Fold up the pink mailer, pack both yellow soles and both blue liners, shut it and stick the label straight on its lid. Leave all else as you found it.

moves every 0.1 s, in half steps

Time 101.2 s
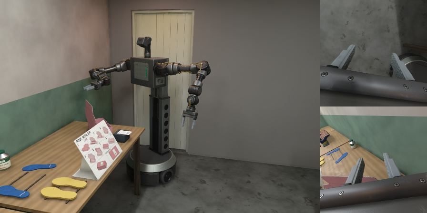C516 R334612763427524436434500575045e331593861 L554670687482596477422500562081e589561743

hold
hold
hold
L500500500
B496500497
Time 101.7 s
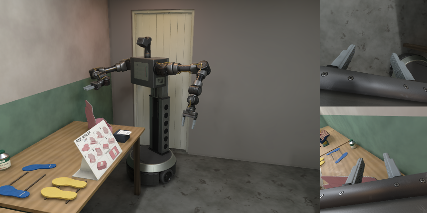C516 R334612763427524436434500575045e331593861 L554670687482596477422500562081e589561743

B484500487
B468501474
R504494510 L503496505 B455501464
L504494507 B451502462
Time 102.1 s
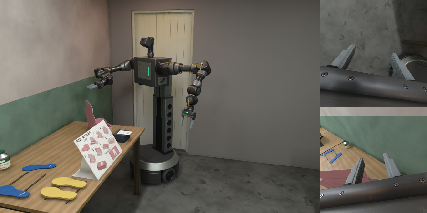C516 R337613780423525441439500579045e340593878 L551671690481596479426500567081e590561744

B455501466
B466501474
B483500488
R495506492 L497504495 B495500500
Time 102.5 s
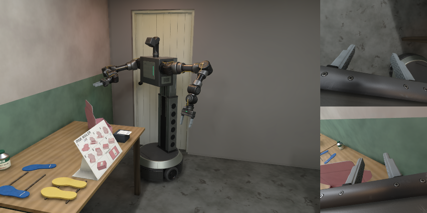C516 R344612802419524447445500584045e353593899 L550670695479596480431500573081e592561745

B500500513
B498500523
R504496500 L505500504 B495500533
B493500542
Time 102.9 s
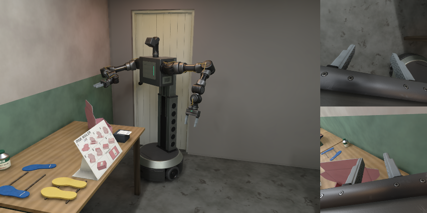C516 R347613793422524442440500580045e353593891 L560670698480596479427500569081e600561752

R506498498 B492500550
L502500499 B492500558
B491500566
B490499572
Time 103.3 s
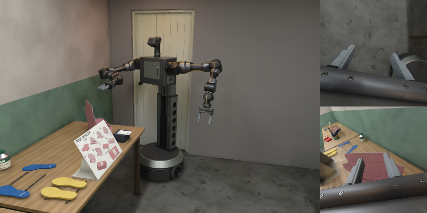C516 R365613771433524430428500570045e354593869 L591671714484596476417500556081e621561773

R503496501 L502500503 B489499576
R503496501500498500500 B488499580
L501498502 B488499582
B488499584
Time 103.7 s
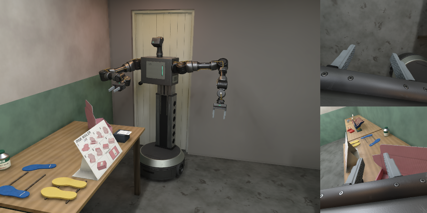C516 R399612744454524415412500548045e361593840 L632671747491596472405500532081e643561807

R500500500 B488499584
B488499582
R501500502 B488499581
B489499575
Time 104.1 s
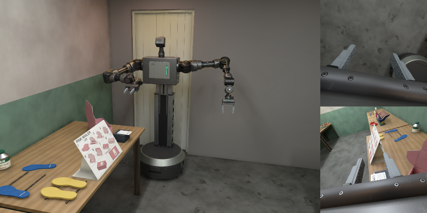C516 R436612728475524406403500526045e376593811 L661671787497596471400500509081e658561848

B489499570
B490499565
R497500499 B492499558
B493500549
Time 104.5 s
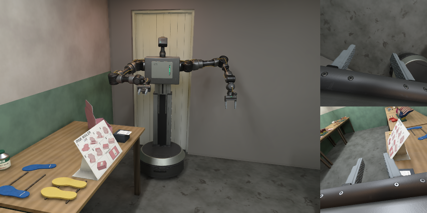C516 R466612722493524403400500508045e393593792 L676670821503596471400500491081e662561882

R496500498 L498500497 B494500541
R496500500 B495500531
B497500522
R496502500500502500500 L498498497 B498500513
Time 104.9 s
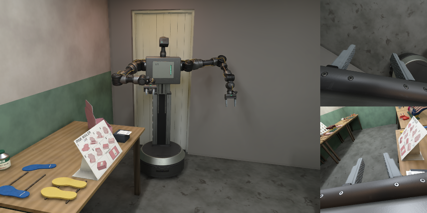C516 R479612721501524403400500499045e402593784 L681670837505596471402500482081e662561899

L498500497 B502500506
B508500507
B516500515
B525500526
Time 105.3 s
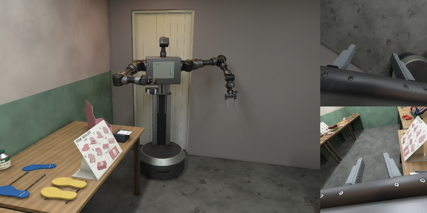C516 R484612717503524403400500497045e405593778 L682670838506596471402500479081e661561900

L502502499 B534501535
R504502495 B542501543
B548502549
L502500499 B554503555
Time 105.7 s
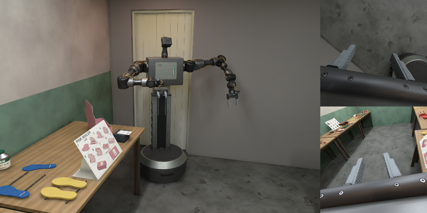C516 R509612697516524404401500484045e421593750 L689670843510596473406500467081e661561902

L501500502 B559503561
R503500501 B565504564
B568504567
R503500501500498500500 B572505572
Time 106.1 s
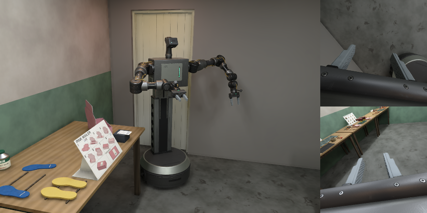C516 R549612674534524409406500465045e452594711 L698670853515596475414500449081e659561905

B573505572
R503500501 B573505573
B573505572
B571505570
